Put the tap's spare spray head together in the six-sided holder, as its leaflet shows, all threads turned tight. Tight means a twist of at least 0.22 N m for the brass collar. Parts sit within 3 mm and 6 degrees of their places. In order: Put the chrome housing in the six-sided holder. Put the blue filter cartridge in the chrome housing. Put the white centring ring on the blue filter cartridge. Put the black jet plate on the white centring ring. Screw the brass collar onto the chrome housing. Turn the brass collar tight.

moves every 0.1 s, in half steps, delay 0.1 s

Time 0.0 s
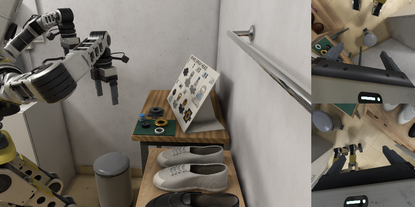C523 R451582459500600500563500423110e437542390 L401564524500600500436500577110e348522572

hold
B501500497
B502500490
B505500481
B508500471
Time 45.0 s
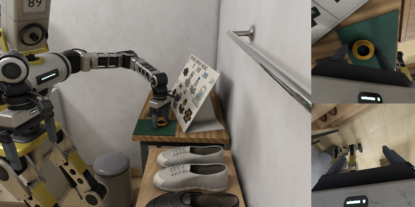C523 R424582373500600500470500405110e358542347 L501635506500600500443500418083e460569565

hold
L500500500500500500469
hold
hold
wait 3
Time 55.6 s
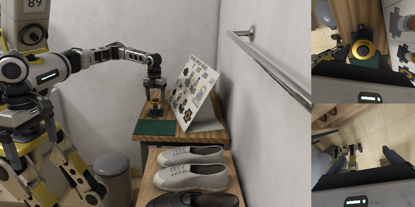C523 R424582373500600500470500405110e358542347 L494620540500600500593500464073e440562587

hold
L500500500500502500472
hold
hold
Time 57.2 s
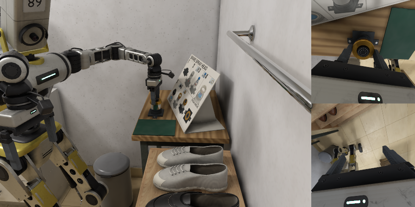C523 R424582373500600500470500405110e358542347 L494620540500600500463500407061e440562587

L500502498498612500500
L500502498498612500500e500496502
L500502498498610500500
L500502498500610500500
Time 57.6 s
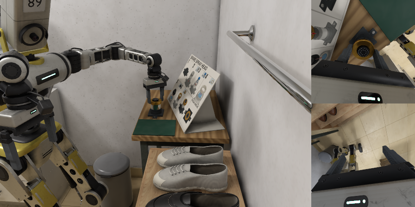C523 R424582373500600500470500405110e358542347 L494620540500600500406500466061e440562587

L500502498500612500500
L500502498498612500500
L500502500498612500500
L500502500498610500500
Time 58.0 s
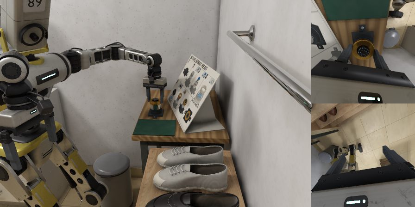C523 R424582373500600500470500405110e358542347 L494620540500600500411500546061e440562587

L502502498500610500500e502496500
L502502498500612500500
L500502498498612500500
L500502498498610500500
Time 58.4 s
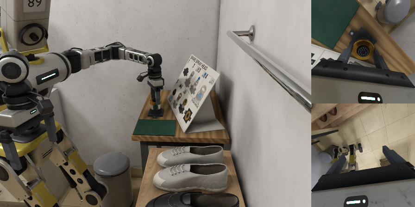C523 R424582373500600500470500405110e358542347 L494620540499600501475499597061e440562587

L500502498498610500500
L500502498498604500500
L500502498498566500500
L500500498498524500500
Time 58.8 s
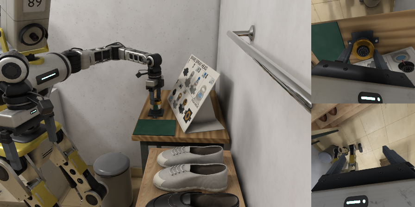C523 R424582373500600500470500405110e358542347 L494620540500600500549500587061e440562587

hold
hold
L500500498500500500512
hold
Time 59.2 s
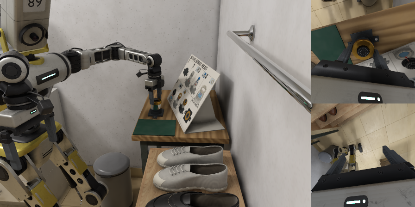C523 R424582373500600500470500405110e358542347 L494620540500600500553500585065e440562587

hold
hold
L500500502498492500500
L500500502500454500500e499492504
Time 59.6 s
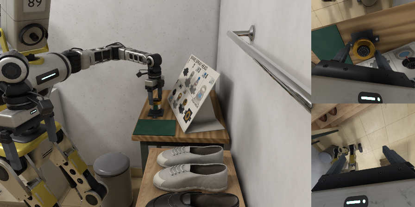C523 R424582373500600500470500405110e358542347 L494620539500600500552500585073e440562587

L500500500500412500500
L500500498500392500500
L500502500500388500500
L500500500500388500500
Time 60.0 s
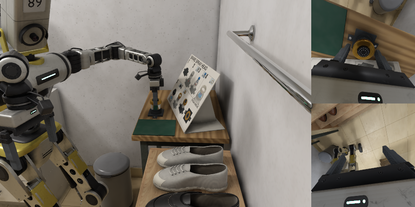C523 R424582373500600500470500405110e358542347 L494620540500600500490500600073e440562587

L500500500500390500500
L500500500500390500500
L500500500500388500500
L500500500500388500500
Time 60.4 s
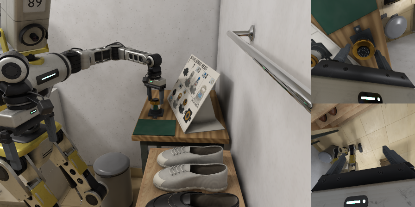C523 R424582373500600500470500405110e358542347 L494620540500600500420500560073e440562587

L500500500500390500500e500496502
L500500500500390500500
L500500500500388500500
L500500500500388500500
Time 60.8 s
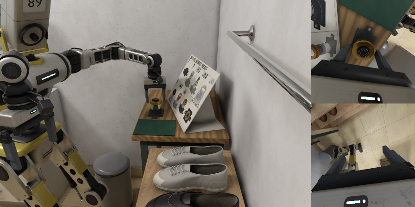C523 R424582373500600500470500405110e358542347 L494620540500600500402500481073e440562587

L500500500500390500500
L500500500500390500500
L500500500500388500500e500496502
L500500500500388500500
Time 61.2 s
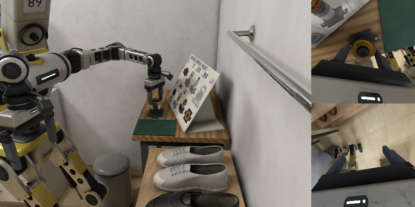C523 R424582373500600500470500405110e358542347 L495620540500600500448500414073e440563587

L500500500500390500500
L500500500500390500500
L500500500500388500500
L500500500500388502500
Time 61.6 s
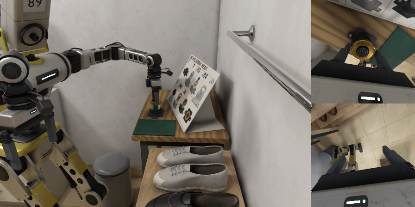C523 R424582373500600500470500405110e358542347 L494620540500600500529500404073e440562587

L500500500500396502500
L500500500502436500500
L500500500502478500500
hold
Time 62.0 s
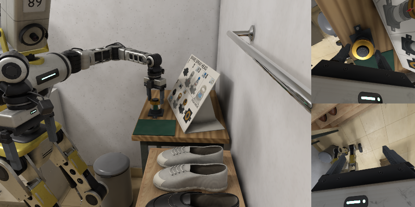C523 R424582373500600500470500405110e358542347 L494620540500600500577500436073e440563587

L500500500500500500472
hold
hold
hold
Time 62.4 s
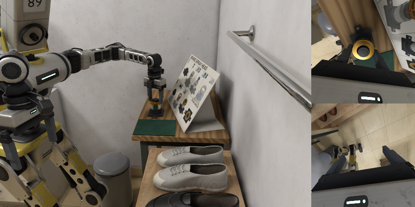C523 R424582373500600500470500405110e358542347 L494620540500600500578500438061e440563587

L500500500498508500500
L500500500498546500500e500494502
L500500500500588500500
L500500498500608500500
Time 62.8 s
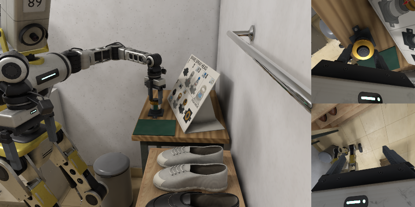C523 R424582373500600500470500405110e358542347 L494620540500600500561500421061e440562587

L500500498500610500500
L500500498498612500500
L500500500498612500500
L500500498498610500500
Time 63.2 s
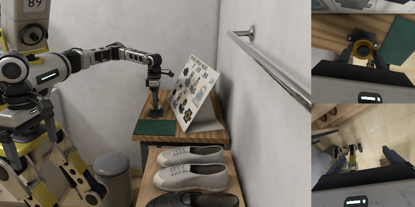C523 R424582373500600500470500405110e358542347 L494620540499600500483500401061e440562587

L500500498498610500500e500496502
L500500498498612500500
L500500498498612500500
L500502498500612500500
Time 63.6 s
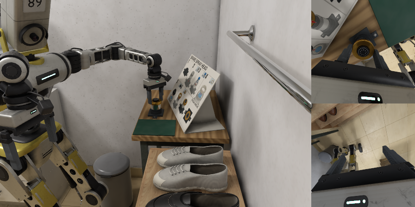C523 R424582373500600500470500405110e358542347 L494620540500600500416500446061e440562587

L500502500500612500500
L500502500498612500500
L500502500498610500500e497496504
L500502498500610500500
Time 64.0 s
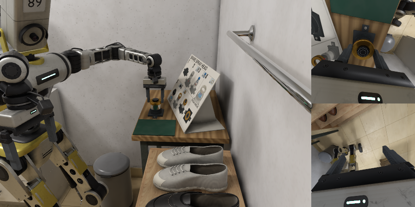C523 R424582373500600500470500405110e358542347 L494620540500600500404500527061e440563587

L502502498500612500500
L502502498498612500500
L500502498498612500500
L500500498498610500500
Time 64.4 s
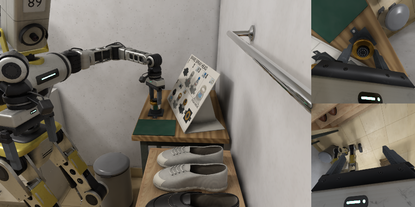C523 R424582373500600500470500405110e358542347 L494620540499600500455499589061e440562587

L500500498498610500500e500496502
L500500498498612500500
L500500498498604500500
L500500498498566500500
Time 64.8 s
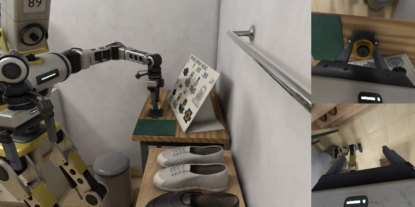C523 R424582373500600500470500405110e358542347 L494620540500600501535499594061e440562587

hold
hold
hold
L500500498500500500512
hold
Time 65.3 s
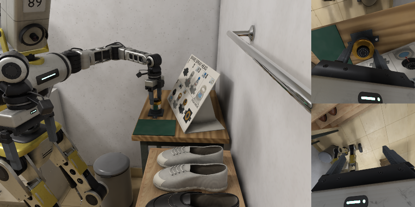C523 R424582373500600500470500405110e358542347 L494620540500600500552500585061e440562587

hold
hold
L500500502500476500500
L500500502500432500500
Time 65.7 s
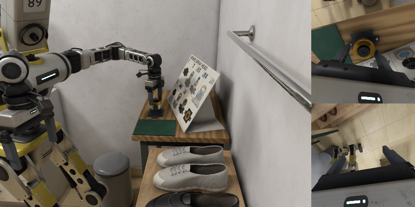C523 R424582373500600500470500405110e358542347 L495620539500600500552500585073e440562587

L500500500500400500500
L500502500500390500500
L500502500500388500500e502496500
L500500500500388500500
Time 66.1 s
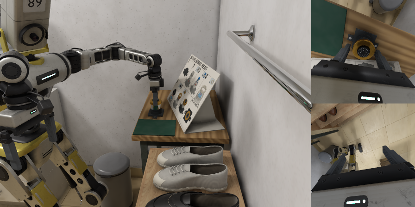C523 R424582373500600500470500405110e358542347 L495621540500600500491500600073e440563587

L500498500500388500500
L498500500500390500500
L500500500500390500500
L500500500500388500500
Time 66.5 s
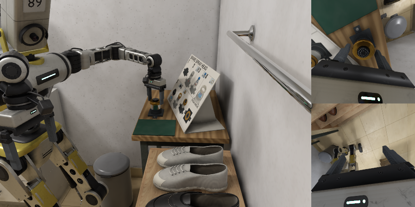C523 R424582373500600500470500405110e358542347 L494620540500600500420500560073e440562587

L500500500500404500500
L500500500500436500500e497496504
L500500500500456500500
L500500500500462500500
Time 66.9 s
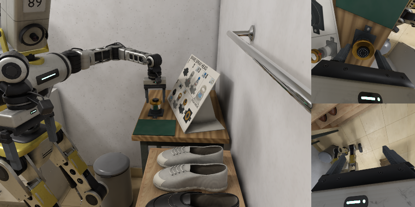C523 R424582373500600500470500405110e358542347 L494621540500600500400500500073e440562587

L500500500500464500500
L500500500500464500500
L500500500500448500500
L500500500500418500500
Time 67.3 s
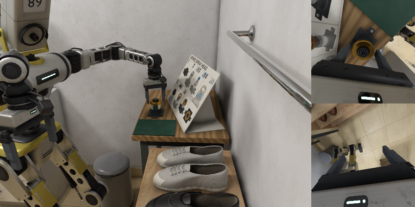C523 R424582373500600500470500405110e358542347 L494620540500600500405500468073e440562587

L500500500500396500500
L500500500500390500500
L500500500500390500500e500496502
L500500500502390500500
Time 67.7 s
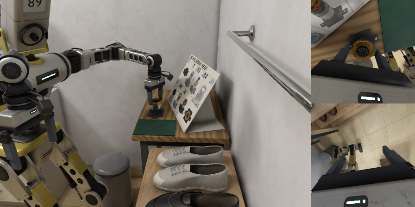C523 R424582373500600500470500405110e358542347 L494620540500600500448500414073e440563587

L500500500500388500500
L500500500500388500500
L500500500500388500500
L500500500500390500500
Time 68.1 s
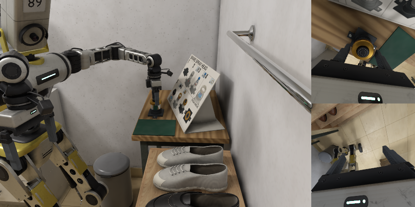C523 R424582373500600500470500405110e358542347 L494621540500600500529500404073e440562587

L500500500500414500500
L500500500500458500500e502494500
hold
hold
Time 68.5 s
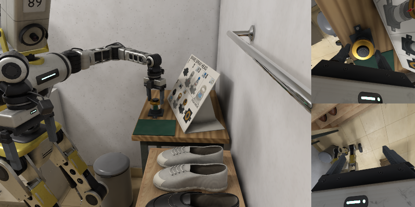C523 R424582373500600500470500405110e358542347 L494621540500600500578500437073e440562587

L500500500500500500471
hold
hold
hold
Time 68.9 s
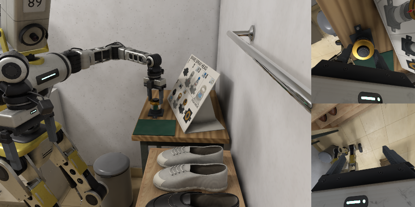C523 R424582373500600500470500405110e358542347 L494620540500600500578500438062e440562587

L500500500500526500500
L500500500500570500500
L500500500500598500500
L500500500500608500500
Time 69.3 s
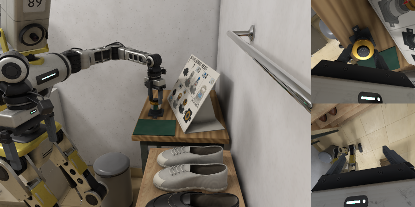C523 R424582373500600500470500405110e358542347 L494620540500600500561500421062e440562587

L500500500500594500500
L500500500500564500500
L500500500500544500500
L500500500500536500500
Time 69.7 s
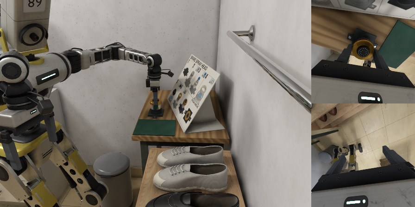C523 R424582373500600500470500405110e358542347 L494621540500600500500500400062e440562587

L502500500500536498500
L502500500500536498500
L500500500500536500500
L500500500500536500500
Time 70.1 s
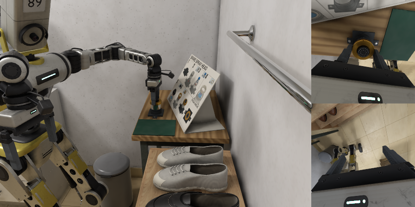C523 R424582373500600500470500405110e358542347 L494621540500600500472500404062e440563587

L500500500500536500500
L500500500500536500500e502494500
L500500500500536500500
L500500498500536500500
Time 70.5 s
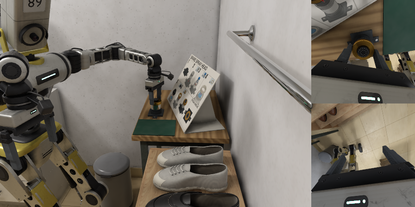C523 R424582373500600500470500405110e358542347 L494621540500600500447500415062e440562587

L502500498500552500500
L502500500498582500500
L500500500498602498500
L500500500498608498500
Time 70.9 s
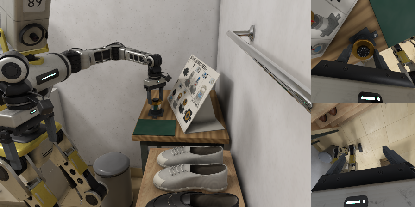C523 R424582373500600500470500405110e358542347 L494621540499600500417499445062e440562587

L502500498500592500500
L502500498500564500500
L502500498500544498500
L500500498498538498500
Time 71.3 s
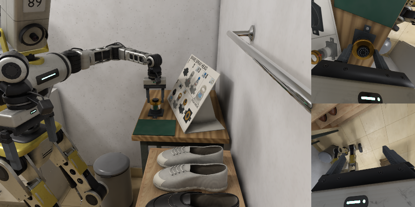C523 R424582373500600500470500405110e358542347 L494621540499600500400499508062e440563587

L502500498498536498500
L502500498498536500500
L502500498498552500500e502494500
L500500498498580498500
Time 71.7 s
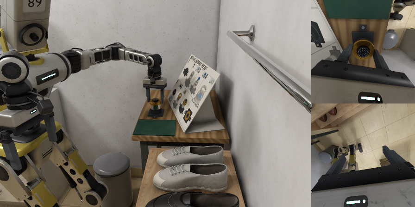C523 R424582373500600500470500405110e358542347 L494621540499600500406499535062e440563587

L500500498498586498500
L502500498498564498500
L502500498498538500500
L502500498498522500500
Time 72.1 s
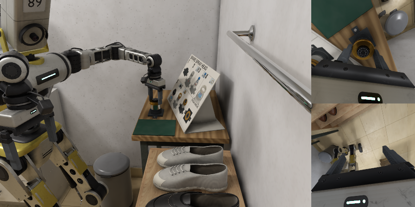C523 R424582373500600500470500405110e358542347 L494621540500600500438499578062e440562587

L500500498498516498500
L500500498498512498500
L500500498498512500500
L501500496498512500500
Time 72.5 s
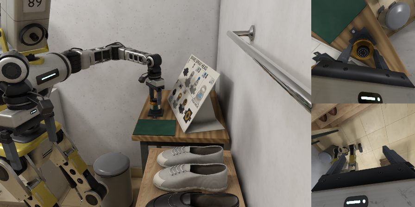C523 R424582373500600500470500405110e358542347 L494621540500600500449500586062e440562587

L501500496498518500500
L500500498498528500500
L500500498498530500500
L500500498498522500500
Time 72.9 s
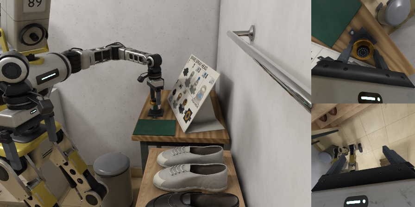C523 R424582373500600500470500405110e358542347 L494621540499600500462499592062e440562587

L500500498498516500500
L500500498498514500500
L500500498498514500500
L500500500500500500500
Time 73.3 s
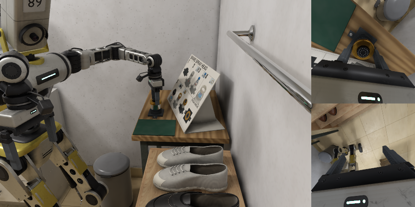C523 R424582373500600500470500405110e358542347 L494621540499600500474499597062e440562587

L500500500500494500500
hold
hold
hold
L500500500500500500521
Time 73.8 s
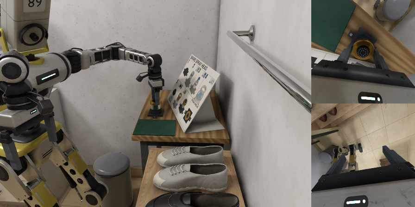C523 R424582373500600500470500405110e358542347 L494621540499600501474499597062e440562587

hold
hold
hold
hold
L500484500
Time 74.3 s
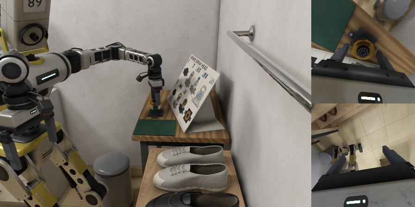C523 R424582373500600500470500405110e358542347 L494621540499600501474499597083e440562587

L500464500
L498440500
L496422499
L492420498
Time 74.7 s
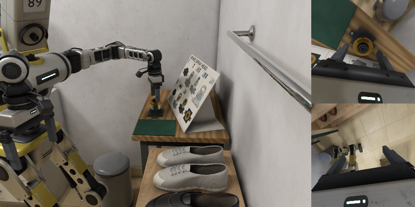C523 R424582373500600500470500405110e358542347 L494613540499600500474499597083e440561587

L486430497500500500500
L480456498
L478480498
L484496497
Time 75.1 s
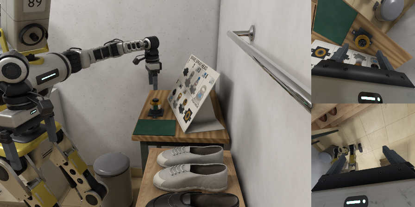C523 R424582373500600500470500405110e358542347 L491599540500600500474500596083e440559587

hold
hold
hold
hold
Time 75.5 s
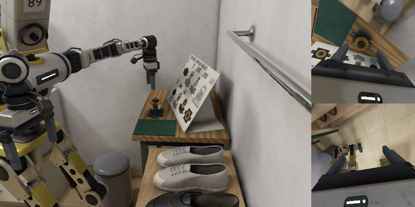C523 R424582373500600500470500405110e358542347 L489598539500600500474500596083e439559588

hold
hold
hold
hold
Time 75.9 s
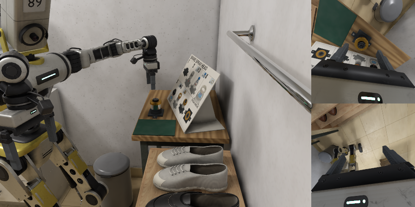C523 R424582373500600500470500405110e358542347 L489598539500600500474500596083e439559588

hold
hold
hold
hold
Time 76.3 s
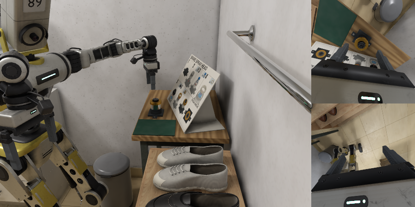C523 R424582373500600500470500405110e358542347 L489598539500600500474500596083e439559588

done
